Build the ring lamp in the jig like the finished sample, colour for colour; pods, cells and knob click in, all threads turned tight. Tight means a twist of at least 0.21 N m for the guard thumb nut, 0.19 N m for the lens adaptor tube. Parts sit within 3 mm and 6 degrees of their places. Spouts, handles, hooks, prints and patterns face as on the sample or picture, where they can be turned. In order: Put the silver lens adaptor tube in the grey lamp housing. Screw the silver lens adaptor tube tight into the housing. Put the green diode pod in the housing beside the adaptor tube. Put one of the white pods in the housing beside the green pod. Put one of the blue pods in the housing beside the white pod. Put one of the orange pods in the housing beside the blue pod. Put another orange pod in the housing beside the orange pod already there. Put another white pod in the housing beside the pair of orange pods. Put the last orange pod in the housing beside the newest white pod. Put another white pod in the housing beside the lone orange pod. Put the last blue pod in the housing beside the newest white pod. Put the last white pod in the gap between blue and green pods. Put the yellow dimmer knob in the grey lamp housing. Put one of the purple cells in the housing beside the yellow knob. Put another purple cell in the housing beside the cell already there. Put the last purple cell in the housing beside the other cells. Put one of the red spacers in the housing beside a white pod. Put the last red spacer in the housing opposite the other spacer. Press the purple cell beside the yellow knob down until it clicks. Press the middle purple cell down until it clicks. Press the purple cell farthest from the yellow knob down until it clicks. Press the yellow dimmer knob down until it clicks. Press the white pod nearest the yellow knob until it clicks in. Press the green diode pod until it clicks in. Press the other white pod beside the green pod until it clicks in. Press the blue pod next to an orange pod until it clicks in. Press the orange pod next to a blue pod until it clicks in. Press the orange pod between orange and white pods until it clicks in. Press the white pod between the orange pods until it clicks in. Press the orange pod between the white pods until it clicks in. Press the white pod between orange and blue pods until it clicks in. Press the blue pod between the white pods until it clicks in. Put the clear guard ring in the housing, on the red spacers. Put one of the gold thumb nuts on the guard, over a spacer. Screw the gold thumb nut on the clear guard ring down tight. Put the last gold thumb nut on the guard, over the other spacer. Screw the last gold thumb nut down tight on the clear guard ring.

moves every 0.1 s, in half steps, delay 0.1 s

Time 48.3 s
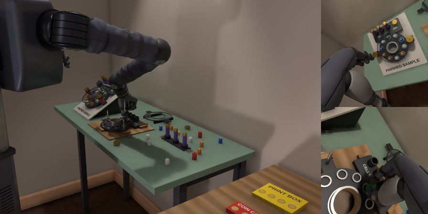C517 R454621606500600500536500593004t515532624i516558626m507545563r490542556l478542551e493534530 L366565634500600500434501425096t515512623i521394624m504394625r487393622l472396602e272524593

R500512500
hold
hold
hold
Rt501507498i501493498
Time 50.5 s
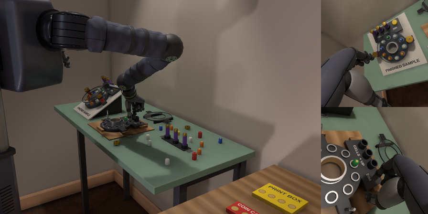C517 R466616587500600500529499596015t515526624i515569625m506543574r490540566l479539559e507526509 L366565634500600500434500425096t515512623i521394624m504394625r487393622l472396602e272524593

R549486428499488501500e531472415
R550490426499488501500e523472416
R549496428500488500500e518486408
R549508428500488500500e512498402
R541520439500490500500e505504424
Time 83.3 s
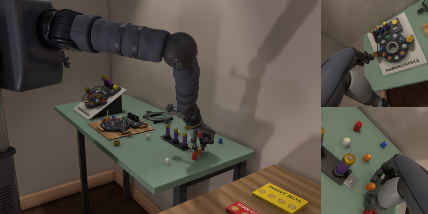C517 R535628527499600500572500569015t515526624i515568625m507543574r490540566l478539559e508524454 L366565634500600500434500425096t515512623i521394624m504394625r487393622l472396602e272523593

Rt500504500i500496500
hold
Rt500504500i500495500
Rt500504500i500495500
Rt500504500i500495500
Ri500495500
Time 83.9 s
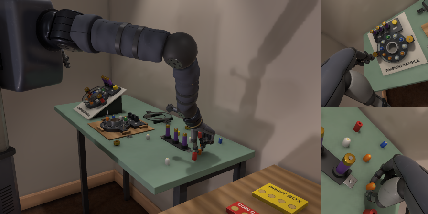C517 R535628527499600500572500569006t515531624i515562625m507544574r490540566l478539559e508524454 L366565634500600500434500425096t515512623i521394624m504394625r487393622l472396602e272523593

Ri500499500
Rt501504498i501495498m500500499
Rt501510497i502490496m500500497r500501498l501501498
Rt501514496i502486495r500500497l501501497
R500496500m500500497r500500497
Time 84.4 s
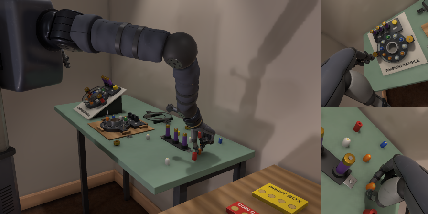C517 R535628527500600500572500569004t515533624i516559625m507544572r490540565l479539558e508524454 L366565634500600500434500425096t515512623i521394624m504394625r487393622l472396602e272523593

R500474500m500500497r500500497l501500498
R497450503500498500500t502513496m500500497r500500497l501501498
R486428509500490500500m500500497l500500498
R472416517500484500500m500500497r500500497l500500498
R454422527500480500500
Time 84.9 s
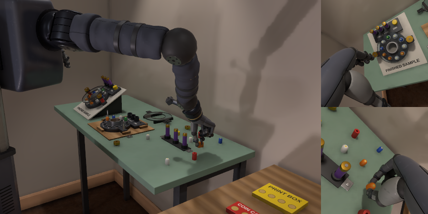C517 R534616529500600500569500572003t515533624i516559625m507544568r490540560l479540554e506519447 L366565634500600500434500425096t515512623i521394624m504394625r487393622l472396602e272523593

R438436537500480500500m500500497r500501497l500501498
R430450546500480500500
R425462550500480500500m500500497l500501498
R420472553500480500500
R417478553500480500500m500501498r500501499l500501499
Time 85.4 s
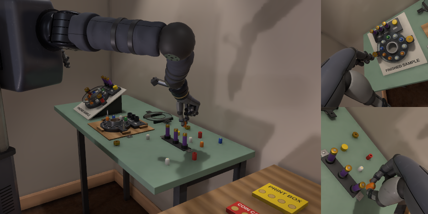C517 R516602540500600500554500584003t515533624i516559625m507544564r490541557l478541552e506518448 L366565634500600500434500425096t515512623i521394624m504394625r487393622l472396602e272523593

R417484553500480503500
R417488553500480503500e517508554
R417494553500480500500r499502499e517508565
R417496553500480500500e516508569
R416500554500480500500
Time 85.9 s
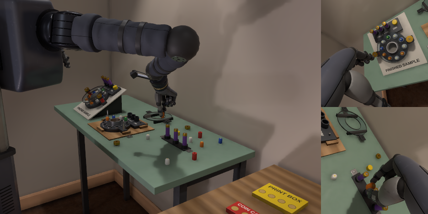C517 R494598555500600500538500593004t515533624i516559625m507545563r490543556l478542551e511520463 L366565634500600500434501425096t515512623i521394624m504394625r487393622l472396602e272523593

R416500554500480500500
R417504553501480501500
R417508553501480501500
R417510553500480500500e495518591
R417512553500480500500e489516593
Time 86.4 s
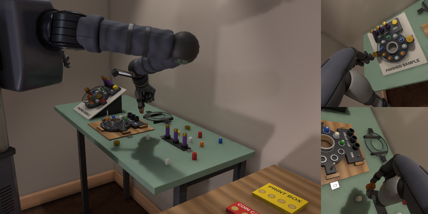C517 R472599570500600500520500598004t515533624i516559625m507545563r490543556l478542551e512526486 L366565634500600500434500425096t515512623i521394624m504394625r487393622l472396602e272523593

R417512553500480500500
R417516553500482500500
R418520552500480500500
R418524552501480501500e465522584
R420526550501480501500
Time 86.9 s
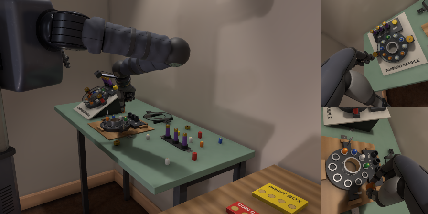C517 R450604584500600499501501600004t515533624i516559625m507545563r490543556l478542551e505532509 L366565634500600500434501425096t515512623i521394624m504394625r487393622l472396602e272523593

R420530550501480499500
R424540549500480500500
R431548544501480501500e451530561
R452548529501482501500
R473542516501482499500
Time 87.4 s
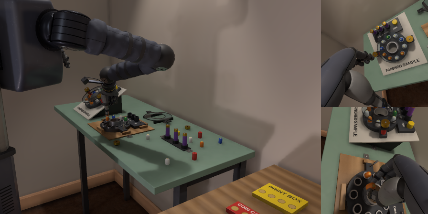C517 R430614597500600500483500599004t515533624i516559625m507545563r490543556l478542551e494539527 L366565634500600500434500425096t515512623i521394624m504394625r487393622l472396602e272524593

R492524506500488500500
R499508501501496501500
hold
hold
R500504497
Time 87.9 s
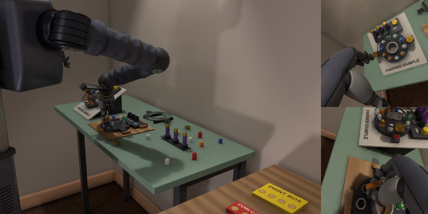C517 R428619599500600500476500597004t515533624i516559625m507545563r490543556l478542551e492541528 L366565634500600500434501425096t515512623i521394624m504394625r487393622l472396602e272524593

R501512496
R503516497
R501516499
R500510500
hold
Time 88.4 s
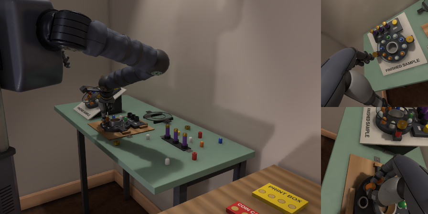C517 R428622598500600500476500597004t515533624i516559625m507545563r490543556l478542551e492543527 L366565634500600500434501425096t515512623i521394624m504394625r487393622l472396602e272524593

hold
hold
Rt501506498i501494498
R500500500t500499500i500499500
Rt500499500i500501500
Rt500498500i500503500
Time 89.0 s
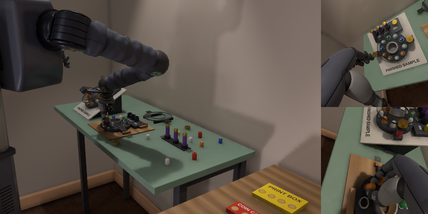C517 R428622598500600500476500597006t515532624i516560625m507545563r490543556l478542551e492543527 L366565634500600500434500425096t515512623i521394624m504394625r487393622l472396602e272524593

Rt500497500i500504500
Rt500494500i499506500m500500502r500499502l500499501
Rt500495500m500497504r501496503l500500503
Rm500500505r500499505l500499503
Ri500502500m500498505r500499503l501498506
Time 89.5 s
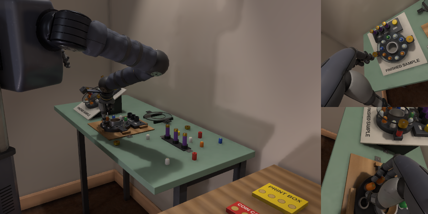C517 R428622598500600500476500597014t515526624i515566625m507543566r490541558l478541553e492543527 L366565634500600500434500425096t515512623i521394624m504394625r487393622l472396602e272524593

Rm499500507r500501505
R501486499r500499505l500500503
R504464496m499501504r500499505l500500502
R521448481500502500500r500500502e527464484
R545446460500504500500r500500501e545454460
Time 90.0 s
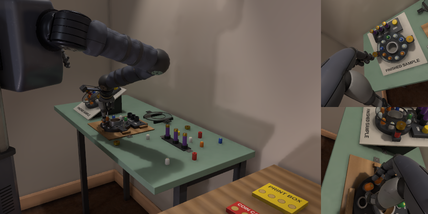C517 R428617598500600500476500597015t515526624i515568625m506543573r490540565l478540558e495539525 L366565634500600500434500425096t515512623i521394624m504394625r487393622l472396602e272524593

R563458442500506500500m500500501
R573474434500506500500l501500501
R574486433499506499500
R574494433497504500500
R573500432499504501500e535474408
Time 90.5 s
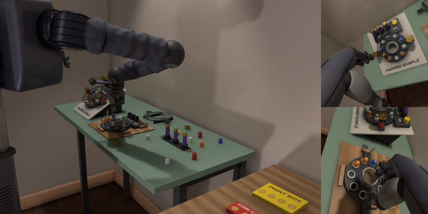C517 R446609581500600500482500598015t515526624i515568625m506543574r490540566l479539560e507531504 L366565634500600500434500425096t515512623i521394624m504394625r487393622l472396602e272523592

R576504432500506500500e528474406
R576508432500506500500
R576510432500506500500
R573514432500506500500
R573516432499506499500
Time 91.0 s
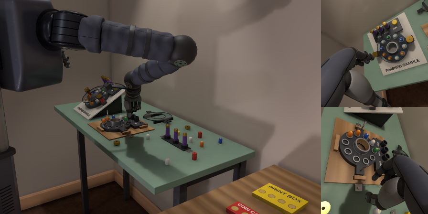C517 R466611563500600501487499599015t515526624i515568625m506543574r490540566l479539560e512526478 L366565634500600500434500425096t515512623i521394624m504394625r487393622l472396602e272523592

R573520434497506500500
R574524436500506500500
R565528443500506500500
R545528457500506500500
R527522476
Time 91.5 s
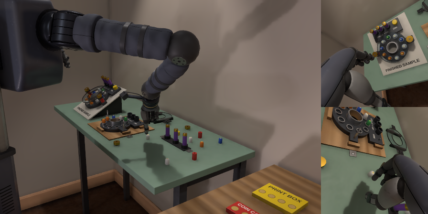C517 R484617546500600500492500600015t515526624i515568625m506543574r490540566l479539560e510523460 L366565634500600500434501425096t515512623i521394624m504394625r487393622l472396602e272523592

R511510491
R501502499
hold
hold
R495498523500502500500
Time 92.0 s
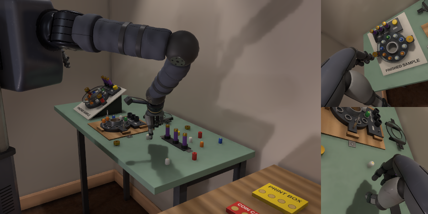C517 R486619544500600500493500600015t515526624i515568625m506543574r490540566l479539560e510523459 L366565634500600500434500425096t515512623i521394624m504394625r487393622l472396602e272523592

R490496547500504500500e509508548
R486496571500510500500
R486496582499518499500
R486500571500522500500
R489504548500522500500
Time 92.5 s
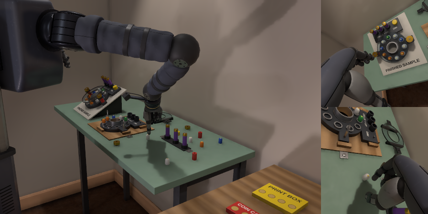C517 R483618559500600500503500600015t515526624i515568625m506543574r490540566l479539560e512528474 L366565634500600500434500425096t515512623i521394624m504394625r487393622l472396602e272524593

R495504523500514500500
hold
R500500500
hold
R500504500
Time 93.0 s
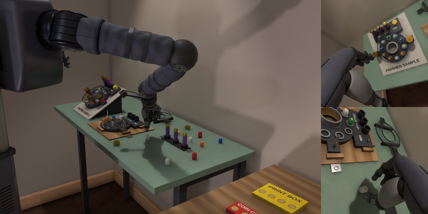C517 R482619564500600500511500599015t515526624i515568625m506543574r490540566l479539560e511530477 L366565634500600500434501425096t515512623i521394624m504394625r487393622l472396602e272524593

R501518499
R503532500
R503536500
R500530500
R499522499
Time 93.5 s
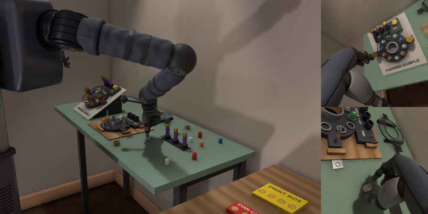C517 R483626564500600500511500599015t515526624i515568625m506543574r490540566l479539560e510534479 L366565634500600500434500425096t515512623i521394624m504394625r487393622l472396602e272524593

R500516500
hold
hold
hold
Rt500504500i500495500
hold
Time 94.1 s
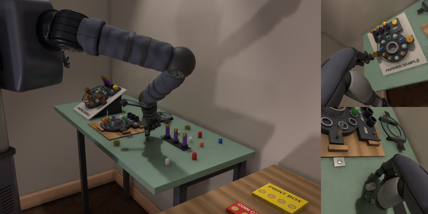C517 R483628564500600500511500599014t515526624i515568625m506543574r490540566l479539560e510535479 L366565634500600500434500425096t515512623i521394624m504394625r487393622l472396602e272524593

Rt500504500i500495500
Rt500504500i500495500
Ri500495500
Rt500503500i500494500
Rt500503500i501494500
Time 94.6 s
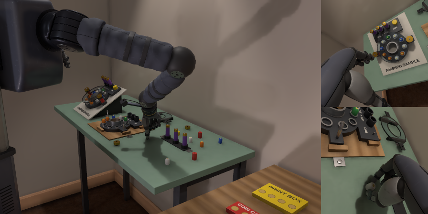C517 R483628564500600500511500599005t515531624i515560626m506543574r490540566l479539560e510535479 L366565634500600500434500425096t515512623i521394624m504394625r487393622l472396602e272524593

Ri501496499
Rt501508498i501492497m500500498r500500498l500500498
Rt502514495i502488494m500500497r500500497
R497488500t502515495i502488495l501500497
R494464503t502515495i503486495m500500497r500500497e506476500
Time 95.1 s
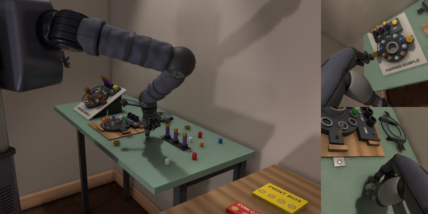C517 R482627564500600500511500599003t515533624i516558625m506544572r490540564l479540557e510535479 L366565634500600500434500425096t515512623i521394624m504394625r487393622l472396602e272524593

R483440509501502499500m500500497r500500497l501500498
R468426516500504500500m500500497r500500497l500500498
R448426524500506500500m500500497r500500497l500500498
R432438534500506500500
R421456537499506499500t502514496m500500497r500501497l500501498e493506569
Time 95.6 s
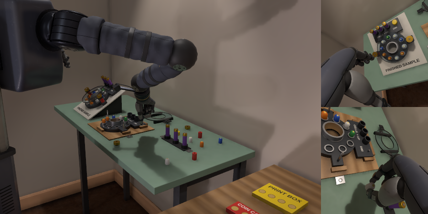C517 R472610569500600500515500599003t515533624i517558625m506544567r490540560l479540554e511530483 L366565634500600500434501425096t515512623i521394624m504394625r487393622l472396602e272523593

R415470540500506500500e486514582
R413484543500506500500m500500497l500501498e478526588
R410496543499506501500e470530594
R410506543500506500500m500501498r499501499l500501498e460536595
R413514543500508500500e453540591
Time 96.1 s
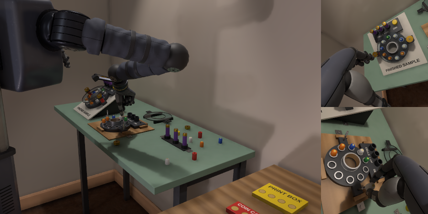C517 R449606581500600500521500598003t515533624i517558625m506544564r490541557l478541552e505537507 L366565634500600500434501425096t515512623i521394624m504394625r487393622l472396602e272523593

R415528540500508500500e444546582
R420540539500506500500t503514496i501486495r500502499e440548573
R437548530500506500500e445546553
R462548516501506499500e459538530
R484536507503506500500
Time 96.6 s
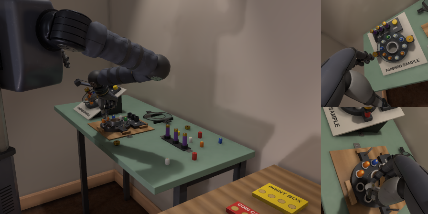C517 R431617590500600499527500596003t516533624i517559626m506545563r490543556l478542551e491548524 L366565634500600500434500425096t515512623i521394624m504394625r487393622l472396602e272524593

R496516501
hold
hold
R500500500
R500502500
R503508500
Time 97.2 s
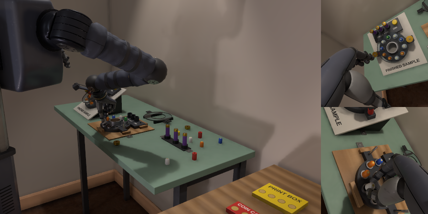C517 R430619590500600500528500596003t516533624i517559626m506545563r490543556l478542551e490550524 L366565634500600500434500425096t515512623i521394624m504394625r487393622l472396602e272523593

R503514500
R503518500
R500514500
hold
hold
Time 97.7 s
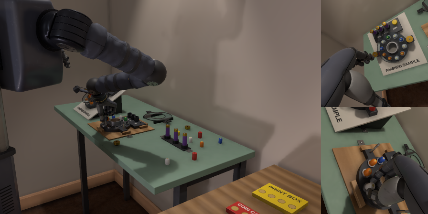C517 R431622590500600500528500596004t516533624i517559625m506545563r490543556l478542551e489552524 L366565634500600500434500425096t515512623i521394624m504394625r487393622l472396602e272523593

hold
Rt501507498i500493498
Rt499500500i500499500
Rt500498500i500501500
Rt500497500i500502500
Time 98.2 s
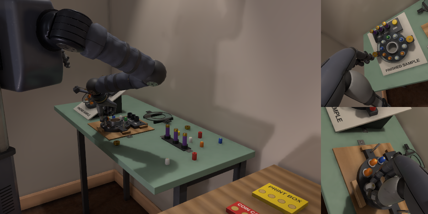C517 R430622590500600500528500596005t515532624i516560626m506545563r490543556l478542551e489552524 L366565634500600500434501425096t515512623i521394624m504394625r487393622l472396602e272523593

Rt501497500i500504500
Rt500494500i499508500m500500502r500499502l500499501
Rt500496500m500499505r500500504l501498505
Rm500499504r500499504l500499504
Ri500501500m500499506r500498506l501498504
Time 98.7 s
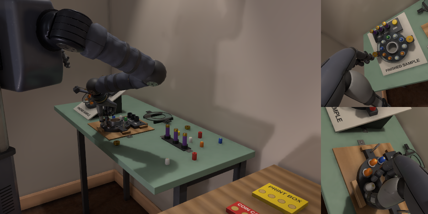C517 R431622590500600500528500596015t515526624i515568626m506544566r490542559l479540553e489552524 L366565634500600500434500425096t515512623i521394624m504394625r487393622l472396602e272523593

Rm500500505r500498505l500499504
R504486499m500500505r500499504l501499504
R508464494m500500502
R528448483500498500500m500500502r500500502
R555444467m500500502l500500501e555450459
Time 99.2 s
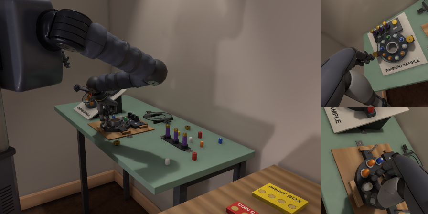C517 R432617589500600500528500596015t515526624i516568626m506543572r490541565l479539559e493548522 L366565634500600500434500425096t515512623i521394624m504394625r487393622l472396602e272523593

R576452454500496500500
R587462448
R590472446499496501500
R589478447497496500500e549450402
R589482447499496499500e537450402
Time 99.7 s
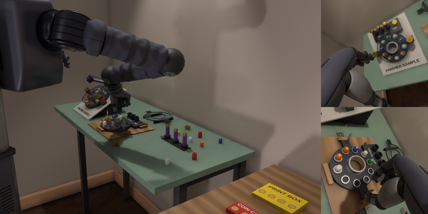C517 R453607576500600500525500597015t515526624i516568626m506543574r490540566l479539560e508535499 L366565634500600500434501425096t515512623i521394624m504394625r487393622l472396602e272524593

R590486446500496500500e529454394
R592490444500496500500e519458392
R593492446500496500500
R590494446500496500500
R590496446500496500500
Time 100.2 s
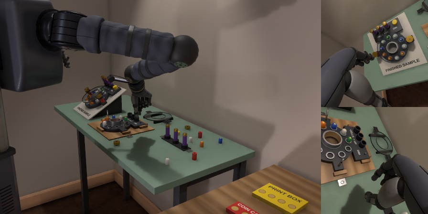C517 R477604561500600500521500598015t515526624i516568626m506543574r490540566l479539560e512524471 L366565634500600500434500425096t515512623i521394624m504394625r487393622l472396602e272523592

R592496447500496500500
R593500446500496500500
R592504444
R592504444500496500500
R590506446
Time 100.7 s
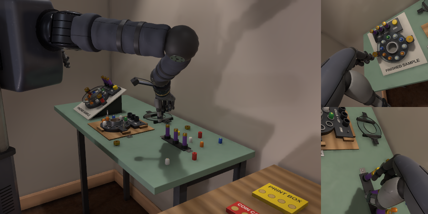C517 R501603546500600501518499598015t515526624i516568626m506543574r490540566l479539560e507518450 L366565634500600500434501425096t515512623i521394624m504394625r487393622l472396602e272523592

R592510447499496499500
R592514447499494499500
R590520446
R586530447500496500500
R582542451500496500500
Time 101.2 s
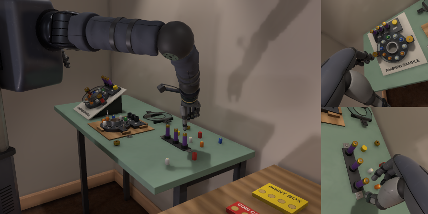C517 R526607531500600500515500599015t515526624i516568626m506543574r490540566l479539560e504517443 L366565634500600500434501425096t515512623i521394624m504394625r487393622l472396602e272523592

R562550463500494500500
R534550480
R511540494
R501520499499498499500
hold
